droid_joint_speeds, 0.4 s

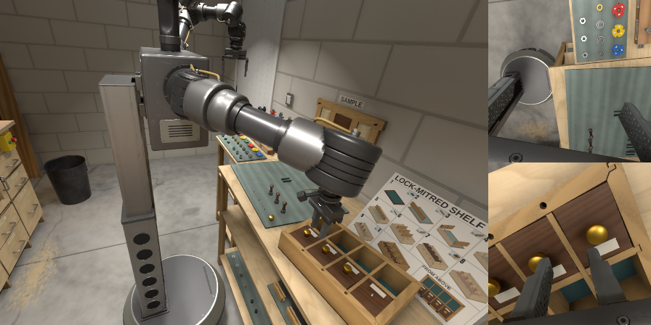R joints 79 64 -98 107 -75 -10 138, 434 -441 1003, 0 0 -100, 11 99 0, 37. L joints 156 46 -137 111 -84 41 -151, 423 402 1371, 0 0 -100, 94 -33 0, 110. Torso joints 907. Base. Camera -40 -836 1519, 37 80 -47, 92 -38 8

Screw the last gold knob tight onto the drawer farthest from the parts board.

[0.19, -0.44, -0.41, 0.42, 0.14, -0.16, 0.16, 0.66, 0.00, 0.00, 0.00, 0.00, 0.00, 0.00, 0.01, 0.00, 0.002, 0.000, 0.000, 0.000]
